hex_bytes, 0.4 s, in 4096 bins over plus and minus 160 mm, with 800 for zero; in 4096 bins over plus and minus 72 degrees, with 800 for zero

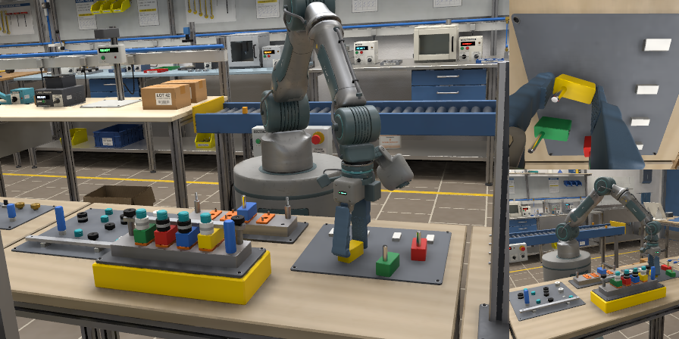R 185 475 1178, -1 100 1, 61 0 79, 62. Base. Camera 496, -2 25 97, 100 6 0

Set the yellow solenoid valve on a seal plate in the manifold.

80480777C8008008006E3800800800
